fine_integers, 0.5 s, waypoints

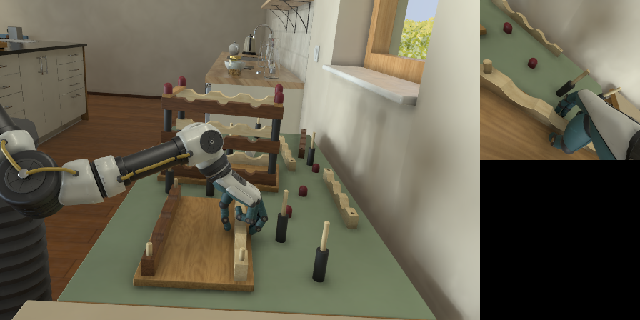R 551 -447 37, -2 1 -100, 85 -52 -2, 39, tips 14 20 124, 24 74 125, 7 74 125, -10 40 65, -22 39 59. Base. Camera 135 -1102 455, 50 81 -32, 86 -50 7
55107,-44709,3665,-27239,-15301,174,3913,1445,1969,12413,2415,7399,12524,682,7366,12519,-968,3978,6523,-2162,3916,5897,0,0,0

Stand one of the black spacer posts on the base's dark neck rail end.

54312,-45114,7709,-27941,-13743,31,3938,1454,1895,12418,2411,7459,12527,679,7400,12516,-970,4049,6564,-2151,3918,5930,-22,6,-1
